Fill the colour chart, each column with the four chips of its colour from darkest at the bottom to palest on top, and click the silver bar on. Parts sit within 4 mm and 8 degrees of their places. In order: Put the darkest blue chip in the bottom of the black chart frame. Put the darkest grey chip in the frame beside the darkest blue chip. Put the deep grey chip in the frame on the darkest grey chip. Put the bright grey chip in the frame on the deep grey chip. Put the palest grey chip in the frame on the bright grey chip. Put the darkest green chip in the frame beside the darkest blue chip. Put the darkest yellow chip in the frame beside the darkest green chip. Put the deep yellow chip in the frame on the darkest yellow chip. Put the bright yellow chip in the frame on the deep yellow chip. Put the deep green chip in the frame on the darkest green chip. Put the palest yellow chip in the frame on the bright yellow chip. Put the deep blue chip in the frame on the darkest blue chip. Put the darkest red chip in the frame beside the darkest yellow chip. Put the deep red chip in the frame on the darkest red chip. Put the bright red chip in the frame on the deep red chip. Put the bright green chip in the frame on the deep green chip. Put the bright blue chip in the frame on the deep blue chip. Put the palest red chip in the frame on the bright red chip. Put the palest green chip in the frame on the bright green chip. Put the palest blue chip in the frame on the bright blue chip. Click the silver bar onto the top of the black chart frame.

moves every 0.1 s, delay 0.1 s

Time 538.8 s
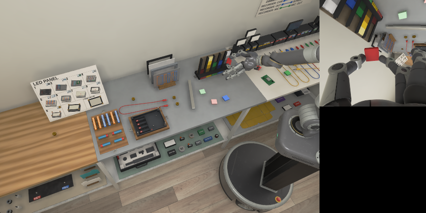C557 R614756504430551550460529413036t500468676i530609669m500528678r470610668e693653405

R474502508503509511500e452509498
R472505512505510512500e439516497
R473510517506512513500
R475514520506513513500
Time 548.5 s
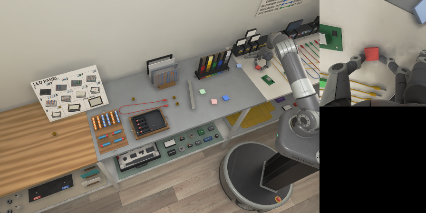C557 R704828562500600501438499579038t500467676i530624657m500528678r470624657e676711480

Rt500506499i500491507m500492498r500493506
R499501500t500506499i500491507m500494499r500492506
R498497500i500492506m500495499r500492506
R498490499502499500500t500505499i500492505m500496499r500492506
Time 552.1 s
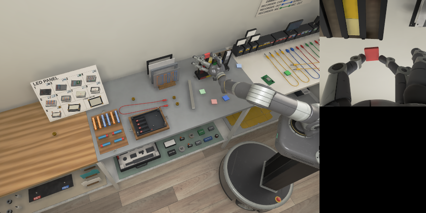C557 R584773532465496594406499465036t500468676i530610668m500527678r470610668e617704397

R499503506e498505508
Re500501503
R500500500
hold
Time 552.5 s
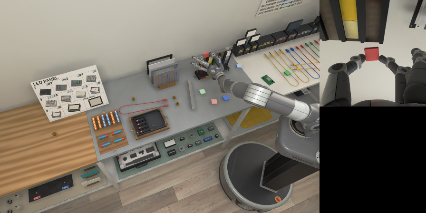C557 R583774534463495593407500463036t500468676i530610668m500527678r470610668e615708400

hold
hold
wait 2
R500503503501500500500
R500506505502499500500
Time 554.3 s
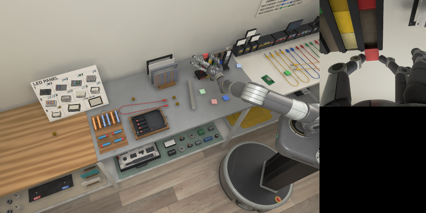C557 R583779536462494592408487462036t500468676i530610668m500527678r470610668e614711405

R500500500
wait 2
R500501500
R500503500t500502500
Rt500501500m500499500
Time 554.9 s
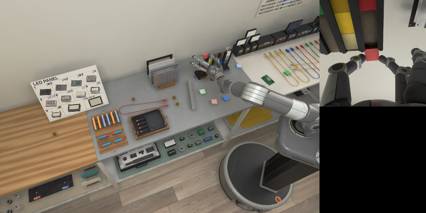C557 R583780536462495593408487462036t500468676i530610668m500527678r470610668e614711405

R500501500t500499500m500501500
R500501500t500498500m500502500
R501500499t500496500m500503500
R508498494499500500500t500495500i500501499m500505500r500501499
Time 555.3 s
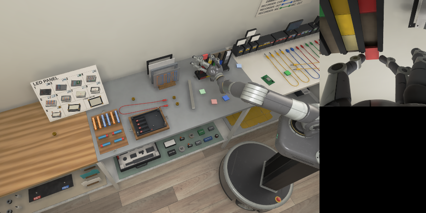C557 R584780536462495593408487462039t500466676i530610668m500529678r470610668e614712405

R517496489497500499500t500493500i500508495m500509500r500508495
R529496489494500498500t500495500i500511492m500508500r500511492e513473499
R540498492491500496500i500511492r500510492e519465505
R548500496489500495500i500507494r500506495e524461511
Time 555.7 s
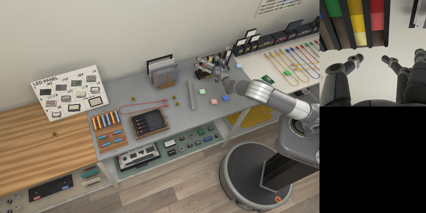C557 R593779532462502593408487463054t500460676i530618663m500537678r470619662e617705403

R553502498488499495500i500505496r500505496e528461516
R553504500487499495500
R553504502486500494500r500504496
R554504503486500494500
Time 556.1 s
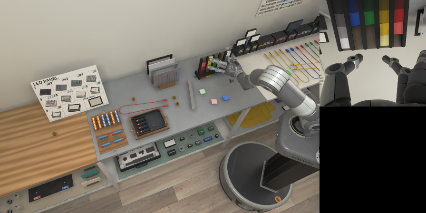C557 R616781531462521590407488464056t500460676i530625657m500538678r470623659e628689409

R554506503486499494500r500502498
R553506505487499494500
R552506505487500495500
R553506505486500495500
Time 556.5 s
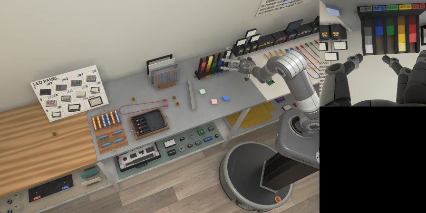C557 R639784533464541584407490465056t500460676i530625657m500538678r470625657e644676419

R552507505486500494500
R552507506486499494500
R551507507486499494500
R552507507486500494500
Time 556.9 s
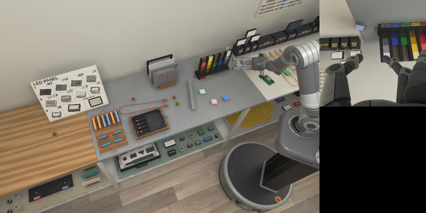C557 R662787535468560573406491467056t500460676i530625657m500538678r470625657e660668427

R551508506486500494500e525496517
R550509506486499494500e519501519
R550509507487499494500e515505522
R551509507487500494500e509509524
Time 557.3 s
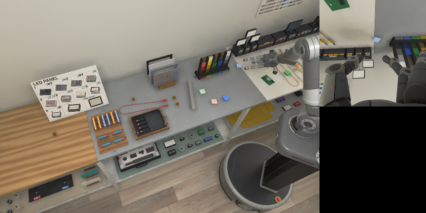C557 R685791538474576560406493467056t500460676i530625657m500538678r470625657e672666435

R551510507486500494500e504514527
R550511507486500494500e503519531
R550512507487500494500e503522533
R551512507487500494500e504525535
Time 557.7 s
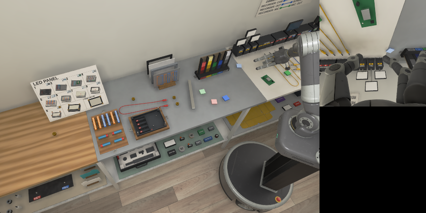C557 R708796541481588543405495468056t500460676i530625657m500538678r470625657e675672447

R550513507487499494500e507528536
R549514507487499494500
R549514508487500494500
R549515508487500494500
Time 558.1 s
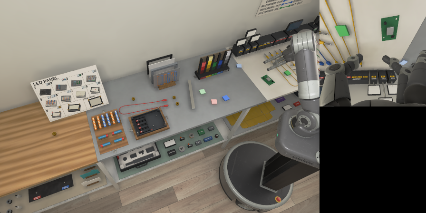C557 R730802544488596524405496468056t500460676i530625657m500538678r470625657e679684463

R548518508488500494500
R542519507489500495500
R534519505491500496500
R524518504494500496500
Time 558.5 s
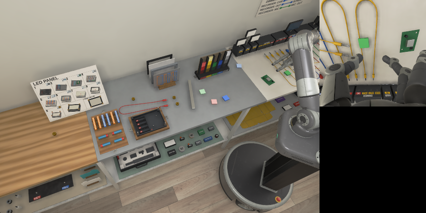C557 R750810547496600506405498468056t500460676i530625657m500538678r470625657e688699477

R514516503496500497500
R506511501
R503506500
R501502500500500499500
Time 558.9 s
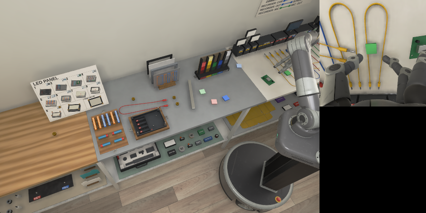C557 R756816548499600500405499468056t500460676i530625657m500538678r470625657e693708483

hold
hold
hold
hold
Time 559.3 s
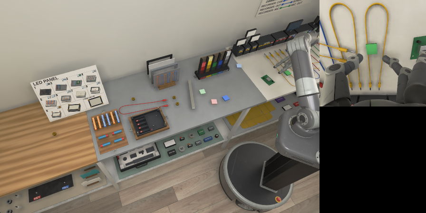C557 R756816548500600500405500468056t500460676i530625657m500538678r470625657e692708483

R501507501500501501500
R501514501
R502519501500502500500
R501520500500502500500t500504500m500495500
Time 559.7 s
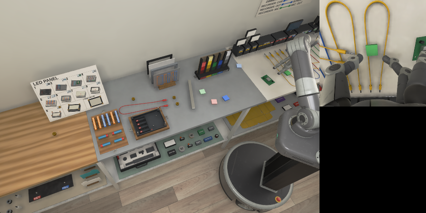C557 R757820548499600500405499469056t500460676i530625657m500538678r470625657e693710484

R500518499t500505500
R500513500t500505500m500494500
R499509500t500505500m500494500
R499505500t500505500m500494500
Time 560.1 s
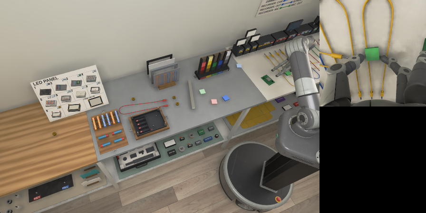C557 R757828548499600500404498471046t500464676i530625657m500533678r470625657e694715486

R499503500t500505500m500494500
Rt500505500m500494500
Rt500505500m500494500
Rt500502499m500498499
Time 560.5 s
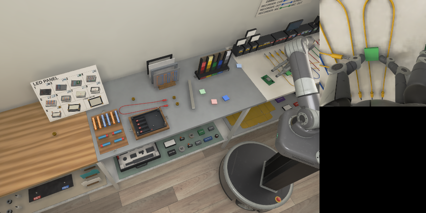C557 R757828548499600500404499471038t500466676i530625657m500527679r470625657e694715486

Rt500504499i500498502m500494498r500496503
Rt500505498i500494505m500492497r500493506
Rt500506499i500491507r500493506
Ri500492507m500493498r500492506
R498501499i500492506m500494499r500492506
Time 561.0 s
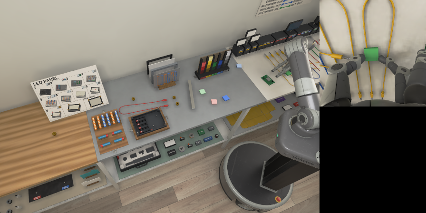C557 R757828548500600500404500471036t500467676i530619662m500526678r470619661e694715486

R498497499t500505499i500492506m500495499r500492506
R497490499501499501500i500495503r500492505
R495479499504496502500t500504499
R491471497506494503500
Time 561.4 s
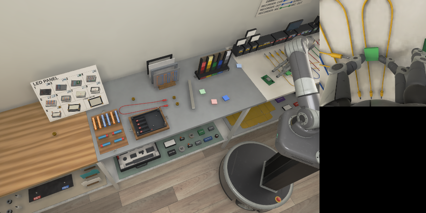C557 R756826548499600501405499470036t500467676i530610669m500526678r470610668e693714485

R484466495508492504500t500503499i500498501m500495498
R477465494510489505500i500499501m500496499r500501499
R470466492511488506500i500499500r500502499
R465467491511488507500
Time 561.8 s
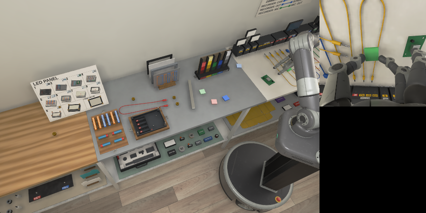C557 R749812546492599513409498458034t500468676i530608669m500525678r470606670e690699478

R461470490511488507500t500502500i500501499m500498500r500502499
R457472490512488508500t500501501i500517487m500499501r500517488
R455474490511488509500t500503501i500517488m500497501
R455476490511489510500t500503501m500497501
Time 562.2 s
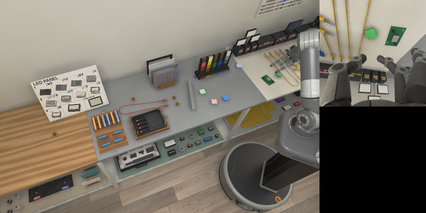C557 R732799542478594528419499442029t500470675i530612667m500522677r470612667e687681464

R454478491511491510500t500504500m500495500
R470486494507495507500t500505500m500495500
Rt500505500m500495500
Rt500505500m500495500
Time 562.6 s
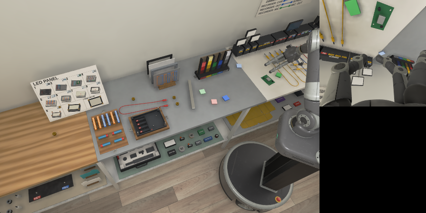C557 R714789538464585538427499432020t500474676i530625657m500518678r470623659e688671452

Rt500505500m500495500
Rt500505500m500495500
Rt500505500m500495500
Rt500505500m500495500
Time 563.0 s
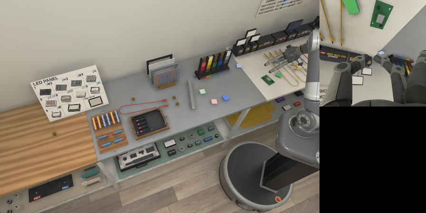C557 R714789539463585537427498431009t500480676i530625657m500512678r470623659e689671452

R500500500t500505500m500496500
R500496499500499499500t500496500m500511500
R500488499500497499500t500486500m500520500
R501480499500494498500t500477500m500527500
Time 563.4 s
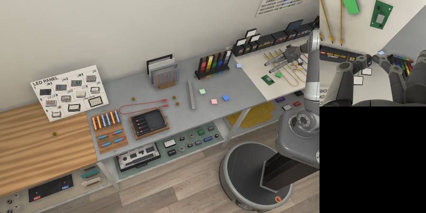C557 R714789539463585537428498431002t500484676i530625657m500509678r470623659e689671452

R502476499500490496500t500479500m500522500
R503475497500486495500
R506474495500484494500
R509475493500483493500
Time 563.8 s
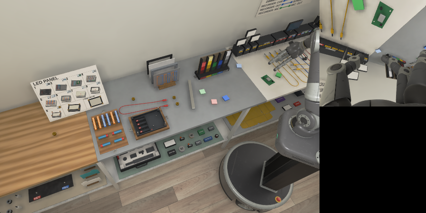C557 R714779538462587532439502421051t500462676i530625657m500536678r470623659e689668448

R511478490500483493500
R515482488500483494500
R520490487500483494500
R522499489500483494500
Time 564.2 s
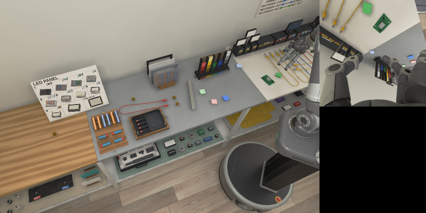C557 R720769533465591523462508408056t500459676i530625657m500538678r470623659e691666445

R521509493500483494500
R519517497500483493500
R516522500500483493500
R513524503500483493500
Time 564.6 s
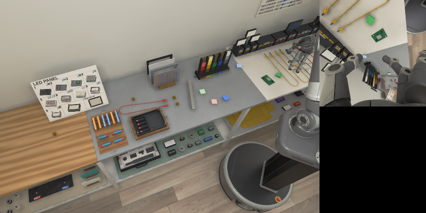C557 R729772530469594514489511401056t500459676i530625657m500538678r470623659e694668449

R511525506500484493500
R508526507500484493500
R506526507500483493500
R505526507501483493500
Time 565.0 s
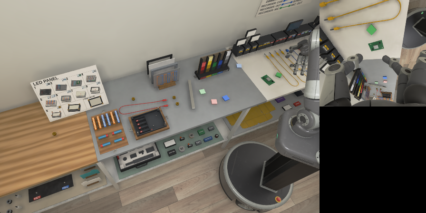C557 R734783532476597506516511402056t500459676i530625657m500538678r470623659e693676458

R503527507501484493500
R502527507500484493500
R501527507500483493500
R501527506501483493500
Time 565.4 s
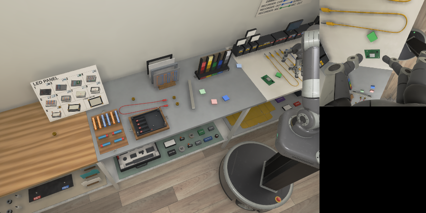C557 R736796535484599501542508410056t500459676i530625657m500538678r470623659e691683466

R500527504501484493500
R500526503501484493500
R500524503501486494500
R500520502500488495500
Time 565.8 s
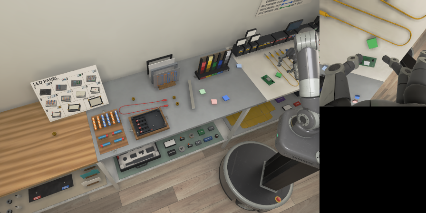C557 R737808537494600499565503424056t500459676i530625657m500538678r470623659e687690471

R499516500500491496500
R499512500501494497500
R500508500501496498500
R500505500
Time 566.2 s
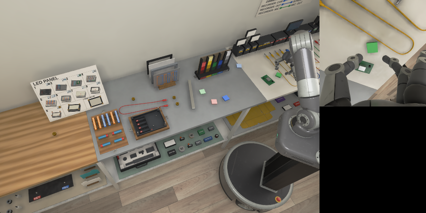C557 R737815538500600499576499434056t500459676i530625657m500538678r470623659e684694473

hold
hold
hold
hold
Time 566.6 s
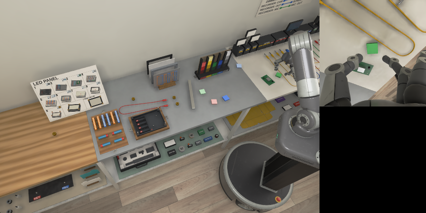C557 R737817538501600499577499436056t500459676i530625657m500538678r470623659e684694473

hold
R501506500500501500500
R502513501500502500500
R501519502500502500500
R500520501500502500500t500504500m500495500
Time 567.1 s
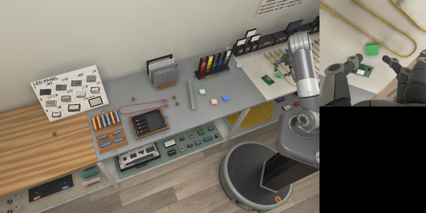C557 R737820538501600499575499434056t500459676i530625657m500538678r470623659e684696475

R500518499t500505500
R500513499t500505500m500494500
R500509500t500505500m500494500
R500505500t500505500m500494500
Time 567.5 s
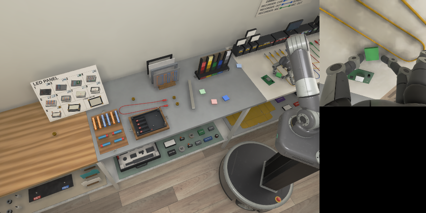C557 R737828538501600499574499433047t500463676i530625657m500533678r470623659e685700477

Rt500505500m500494500
Rt500505500m500494500
Rt500505500m500494500
Rt500501500m500498500
Rt500504499i500498501m500494498r500500499
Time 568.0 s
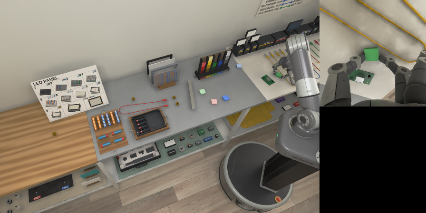C557 R737828538501600500575499433037t500467676i530625657m500527679r470623659e685701478

Rt500505498i500494505m500492497r500496503
Ri500492507r500493506
Rt500506499i500494505m500492498r500494504
Ri500496503m500493498r500497502
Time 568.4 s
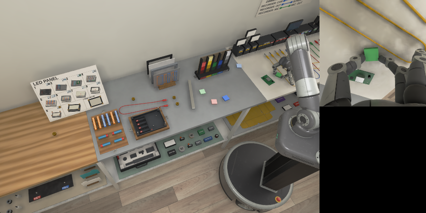C557 R737828538500600500575500433036t500467676i530616665m500526678r470615665e685701478

R500497499t500505499m500494498
R500490499499500501500m500495499r500495503
R499478499500500504500
R499469499501500507500t500504499
